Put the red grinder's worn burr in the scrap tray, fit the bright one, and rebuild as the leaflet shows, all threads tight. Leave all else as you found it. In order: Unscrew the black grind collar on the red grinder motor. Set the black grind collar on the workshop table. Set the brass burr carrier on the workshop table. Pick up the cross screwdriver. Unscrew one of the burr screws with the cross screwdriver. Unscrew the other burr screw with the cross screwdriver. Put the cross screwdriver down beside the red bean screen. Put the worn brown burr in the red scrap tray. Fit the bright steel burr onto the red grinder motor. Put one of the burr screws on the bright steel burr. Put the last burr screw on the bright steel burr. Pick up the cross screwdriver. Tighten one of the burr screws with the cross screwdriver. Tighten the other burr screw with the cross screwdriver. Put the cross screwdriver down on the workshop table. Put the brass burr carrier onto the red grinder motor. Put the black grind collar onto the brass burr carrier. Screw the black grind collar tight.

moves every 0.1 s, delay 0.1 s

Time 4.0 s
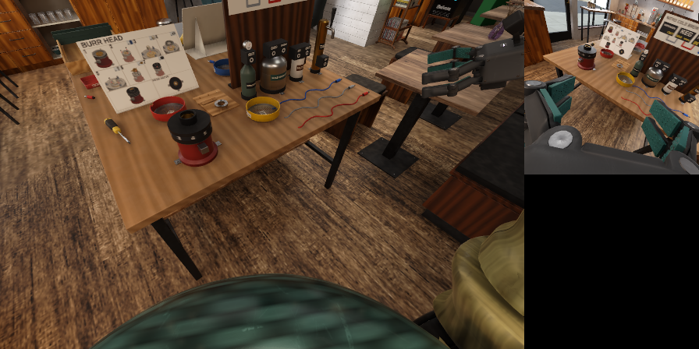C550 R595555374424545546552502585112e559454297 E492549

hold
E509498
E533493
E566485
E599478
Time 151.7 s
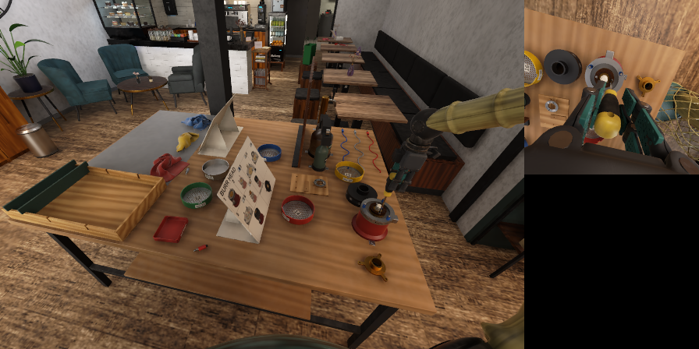C541 R622630394500600500483500401031e650503299 E484540

R498502500499449500500e503505501
R498502501499449500500e503505501
R499502501499449500500e503505502
R499502500499448500500e503504501
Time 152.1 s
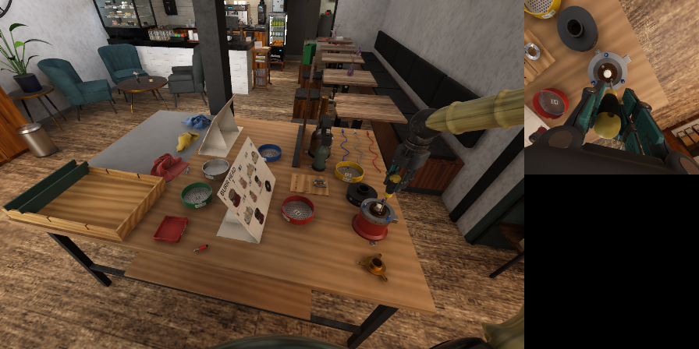C541 R622630395500600500548500412031e651505299 E484540

R498502499500448500500e502503501
R498502499500449499500e501503501
R498502500499452499500e501503502
R499502500499470500500
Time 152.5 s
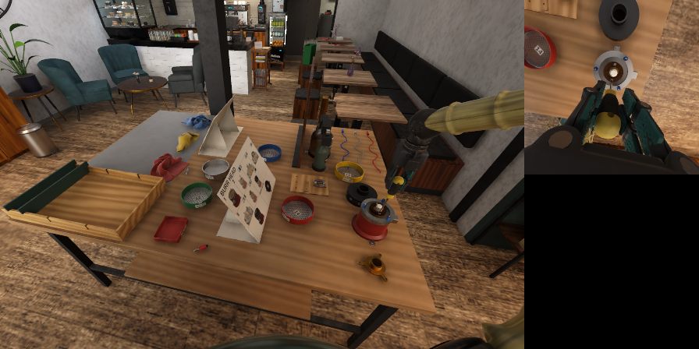C541 R621630395500600501595500470031e652506299 E484540

R500502500500489500500e500500501
R500502499
hold
hold
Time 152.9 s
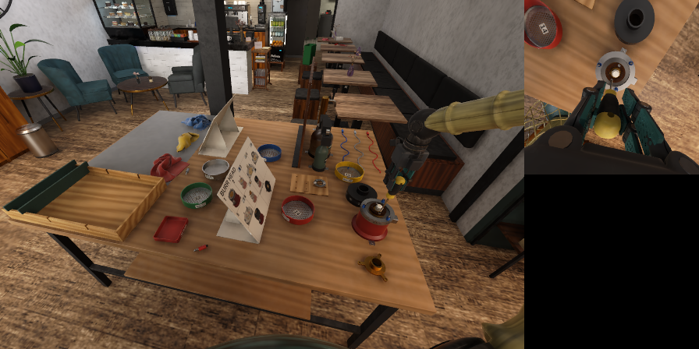C541 R621630395500600500600500497031e653506299 E484540

R500498500e495495501
R500494500500504500500e490488502
R500492500500523500500
R499493499500544499500
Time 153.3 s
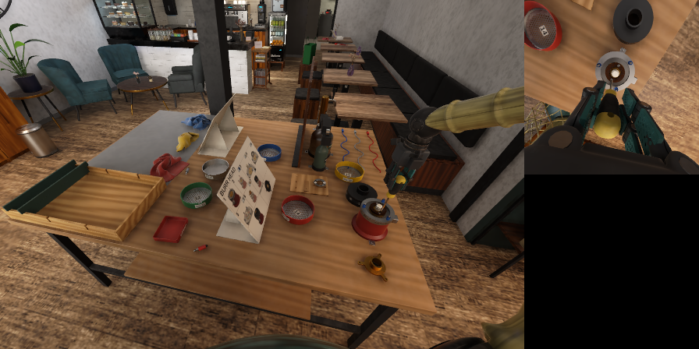C541 R621629395499600500600501490031e650504299 E484540

R498496499500554500500
R498497499500556500500
R499498498500556500500
R500499498500556500500
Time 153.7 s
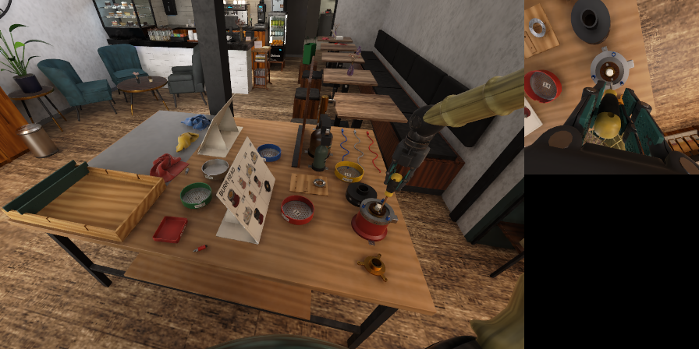C541 R620628394500600500562500421031e635491304 E484540

R501499499500556500500
R503500499500555500500
R502501498500556500500
R499500498500555500500
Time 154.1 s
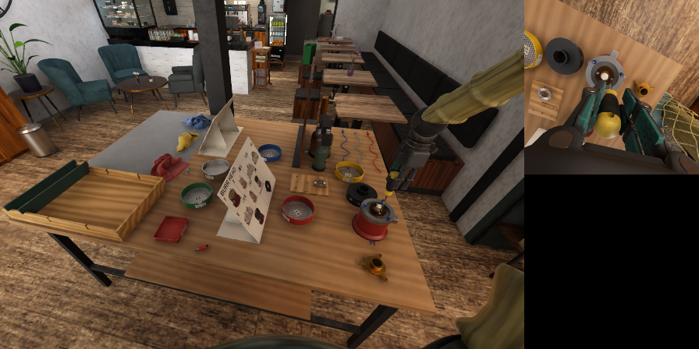C541 R622628394500600500482500402031e619482312 E484540

R498498498500555500500
R498498497500556500500
R498499498500556500500
R499500499500555500500
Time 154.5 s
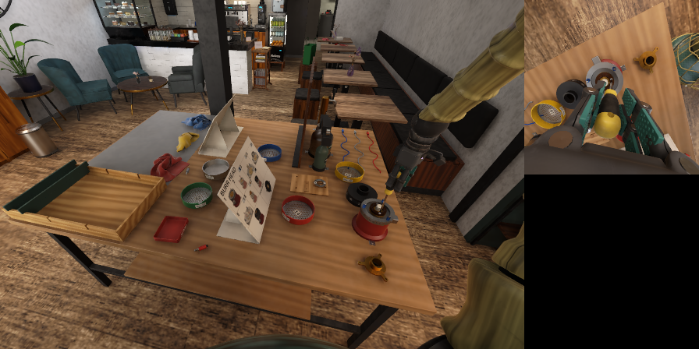C541 R622628393500600500414500448031e601477319 E484540

R499500499500555500500
R498499499500556500500
R497499499500556500500
R497499499500555500500
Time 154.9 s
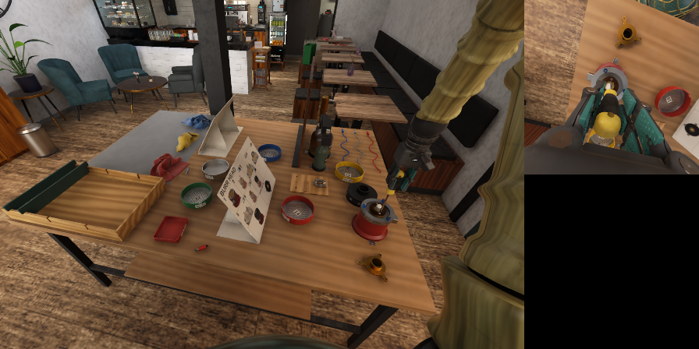C541 R621628393500600500405500530031e583476327 E484540

R498499500500555500500
R499500501500556500500
R499500501500556500500
R498500501500555500500
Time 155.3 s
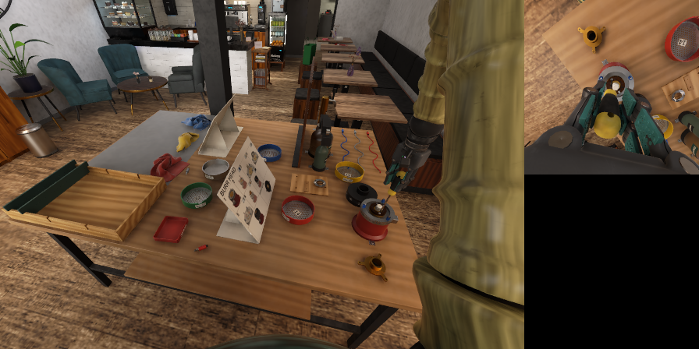C541 R621628393500600500459500591031e565480336 E484540

R499499501500555500500
R500499501500555500500
R500500501500556500500e460526520
R500500501500556500500
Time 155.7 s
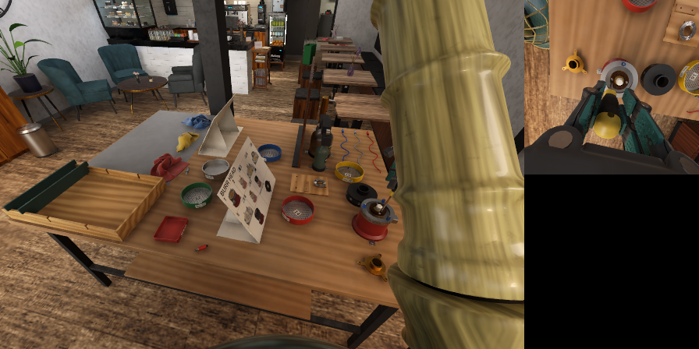C541 R621628394500600500540500592031e548488344 E484540

R500500501500556500500
R501500501500555500500
R501500500500555500500
R501500500500552500500e475528514
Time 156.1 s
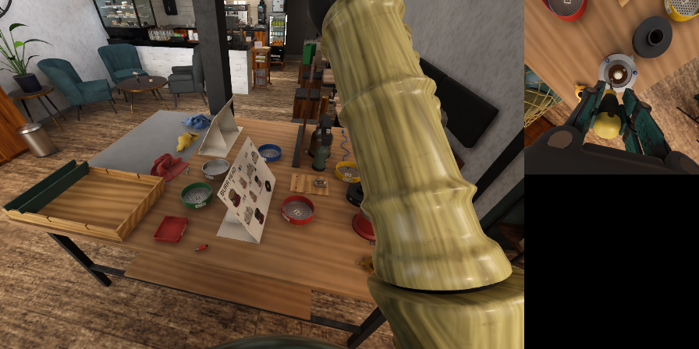C541 R621628395500600500595500531031e533499351 E484540

R500501500500532500500
R499503500499511500500
R500505499500502500500
R501506499
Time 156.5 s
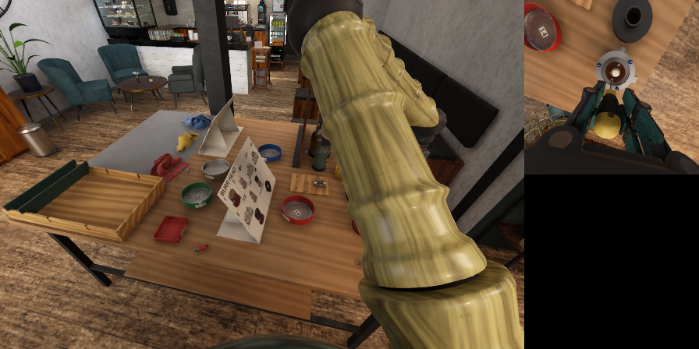C541 R621629395500600500600500492031e527508355 E484540

R500504499500500500500
hold
hold
hold
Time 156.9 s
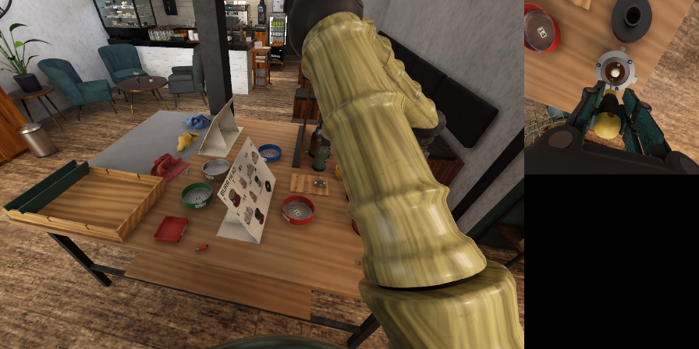C541 R622629395500600500600500491031e527508356 E484540

R499502499500476500500
R498502499500453500500
R498502499500444500500e525475488
R499502498500444501500
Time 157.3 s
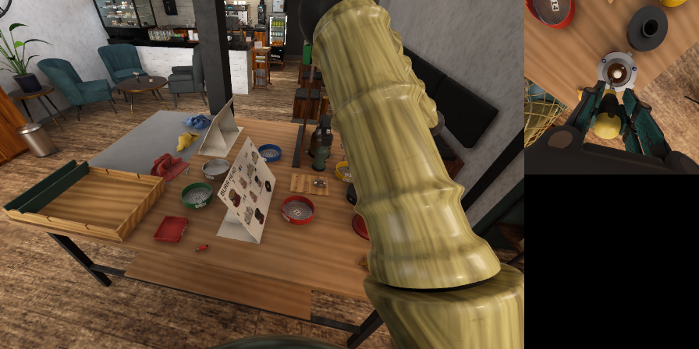C541 R621629395501600500597499525031e531503353 E484540

R499502499500443501500
R499502498499444502500
R499502498499444502500
R499502498499444502500e542478481
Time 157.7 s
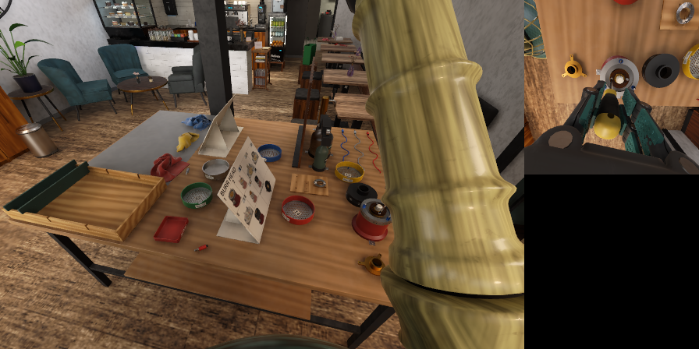C541 R621630394502600500536499593031e543492347 E484540

R499501498499443502500
R500501498499443501500
R501501498500443501500
R501501498500444502500
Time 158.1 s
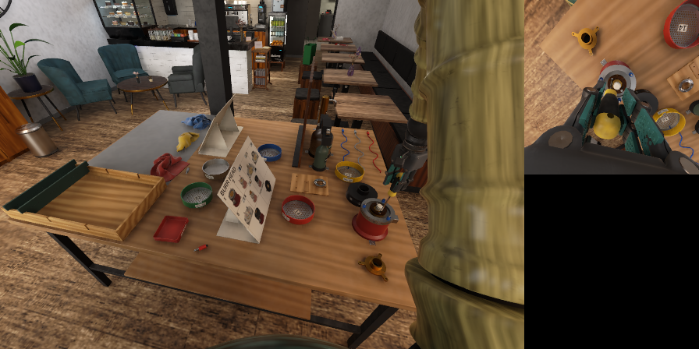C541 R621629394502600500454501589031e560482339 E484540

R501501499499444502500e547491482
R501501499499444501500
R501501500499444501500
R501501499499444502500
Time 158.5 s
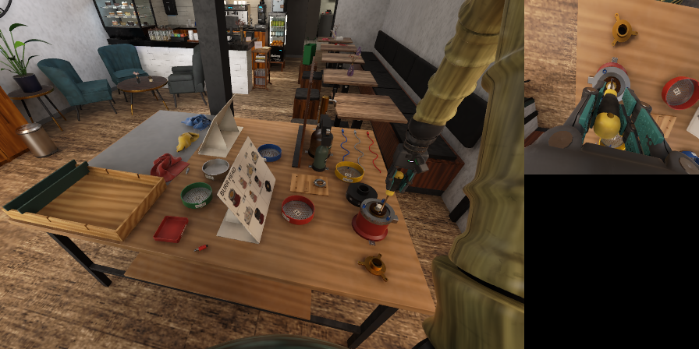C541 R622630393502600500403502524031e578478331 E484540

R501501499499444502500
R501501500499444501500
R501501501499444501500
R500501501499444501500
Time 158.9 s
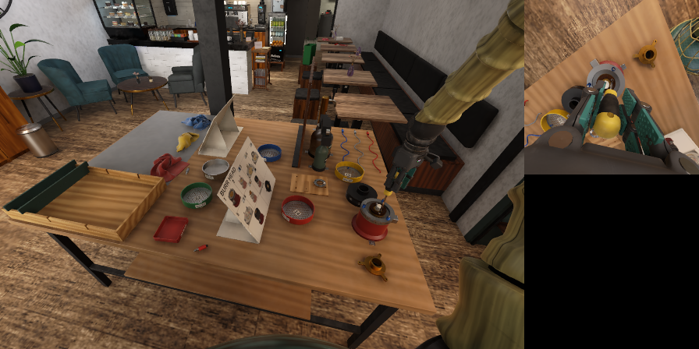C541 R622630394502600500418501443031e596477323 E484540

R500501501500444502500
R500501501500444502500
R499501501500444501500
R498501501500445501500
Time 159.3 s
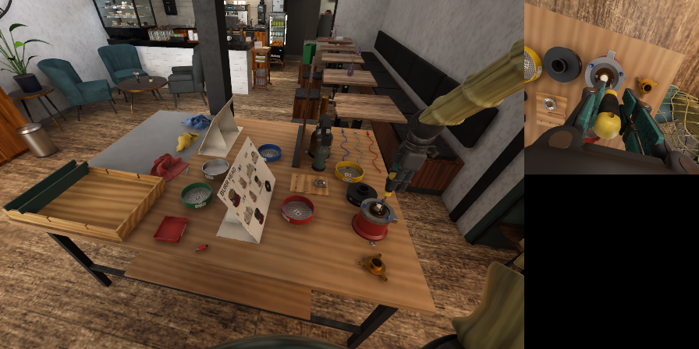C541 R622630395501600500488500401031e615482315 E484540

R498501500500444501500
R498501500500444501500
R498501499500444501500
R498501499500444501500
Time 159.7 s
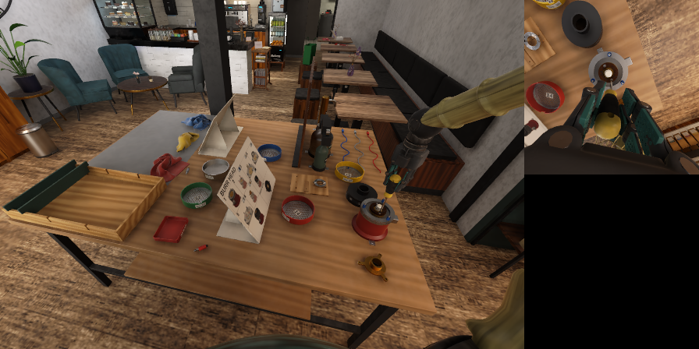C541 R621630395501600500558499418031e633490307 E484540

R497501499500444501500
R497501499500448501500
R499501499500468501500
hold
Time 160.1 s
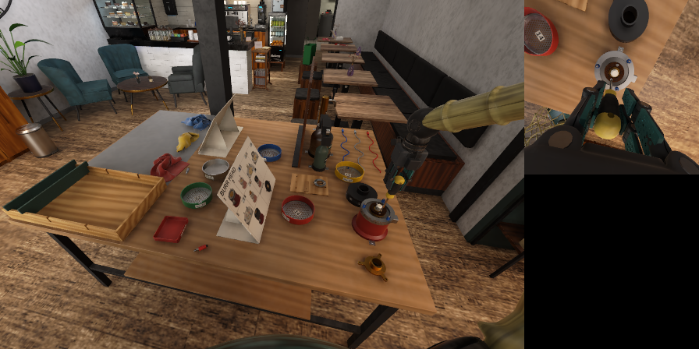C541 R620630395501600500600499493031e647501301 E484540

R499501499500499501500
hold
hold
R500497500
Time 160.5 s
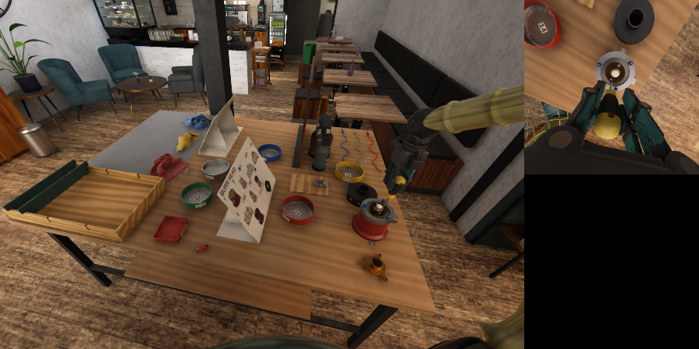C541 R621630395501600500600499498031e649503300 E484540

R500494500500505501500
R500493499500524501500
R500494498500545500500
R500496499500554500500e468472512
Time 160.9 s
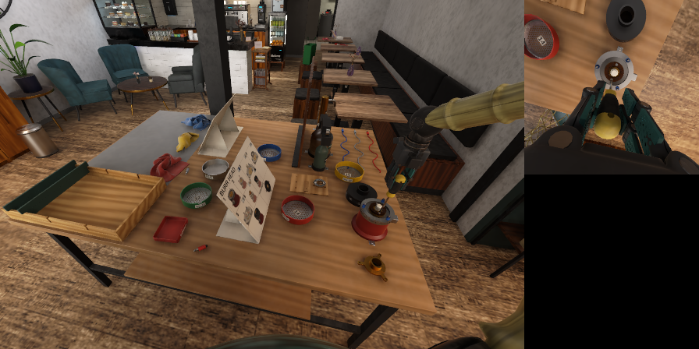C541 R621628395499600500596501473031e646500300 E484540

R499497499500555500500e467475514
R499498498500555500500
R500499498500556500500
R501499498500556500500
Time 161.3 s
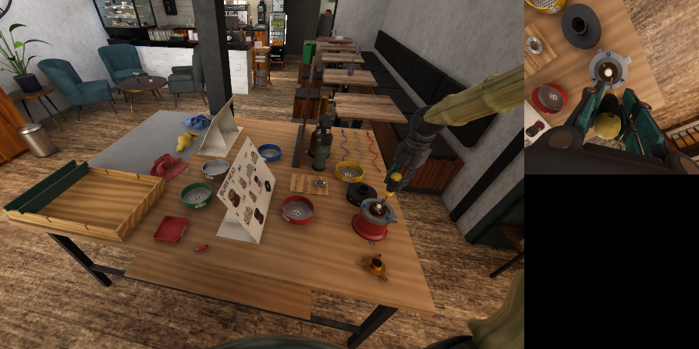C541 R621628394500600500554500416031e631488306 E484540

R501500499500556500500
R501501499499556500500
R500499498499555500500
R498498498500555500500
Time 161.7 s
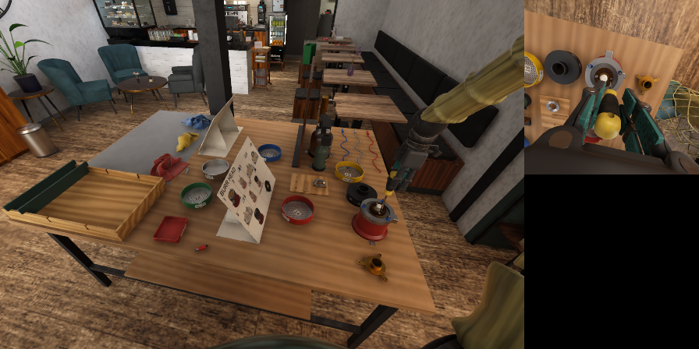C541 R622628394500600500462500408031e613480314 E484540

R498498497500556500500
R499499498500556500500
R498500499500555500500
R498500499500555500500
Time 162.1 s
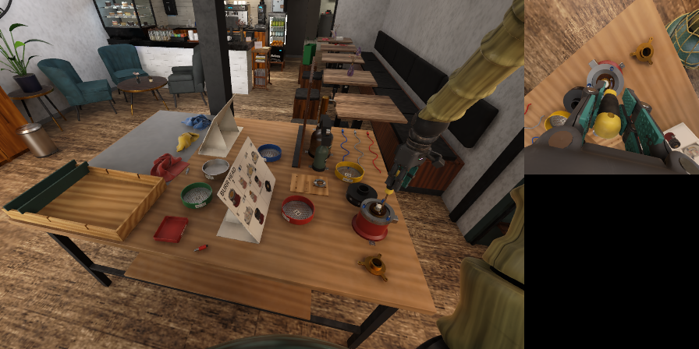C541 R622628393500600500405500467031e596476321 E484540

R498499499500555500500
R498499500500555500500
R498499500500555500500
R498500500500556500500
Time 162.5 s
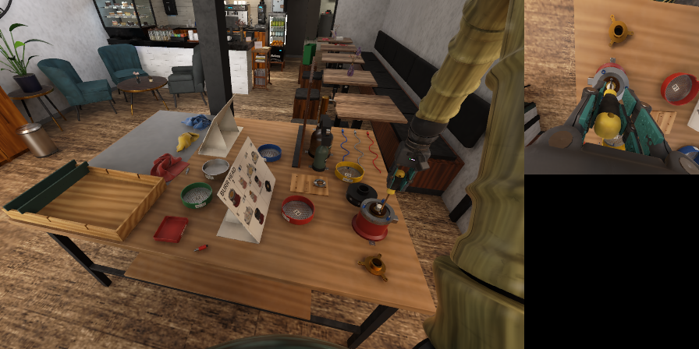C541 R621628393500600500408500539031e578477330 E484540

R498500500500555500500
R498500501500555500500
R499499501500556500500
R500499501500556500500
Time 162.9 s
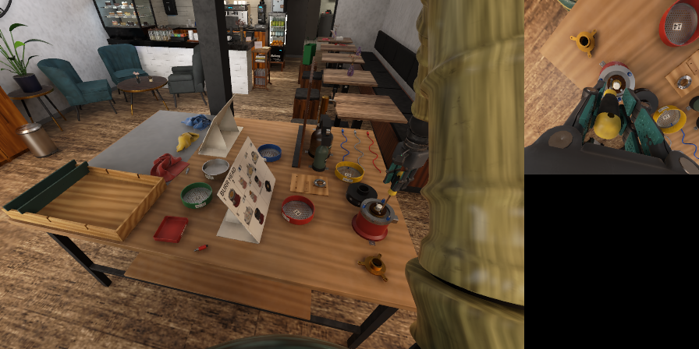C541 R621628394500600500478500598031e560482338 E484540

R500500501500556500500e458525521
R500500501500555500500
R500500501500555500500
R500499501500555500500
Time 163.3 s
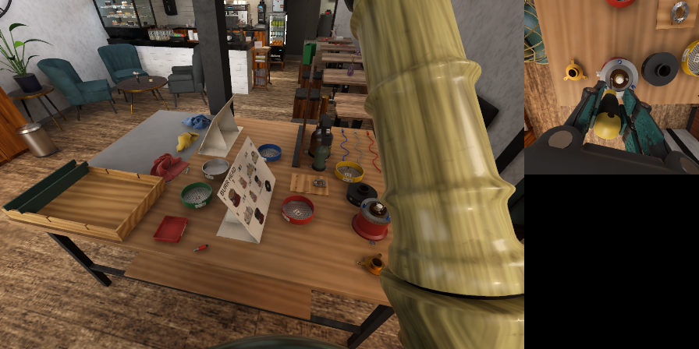C541 R621627394500600500558500581031e542491346 E484540

R501500501500556500500
R501500500499556500500e472530516
R501500500499552500500
R500502500500532500500
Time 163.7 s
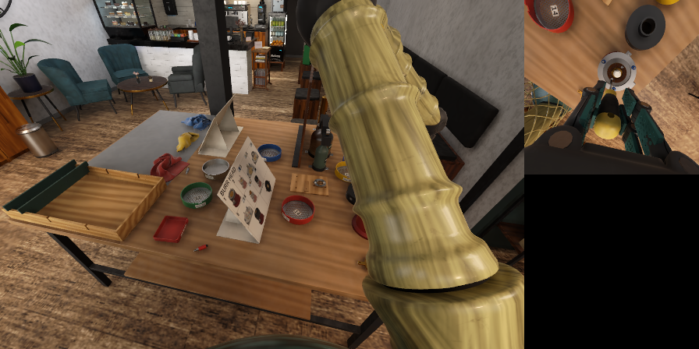C541 R621627395500600500599500511031e529503353 E484540

R500503499500511500500
R501504499500502500500
R500505500
hold
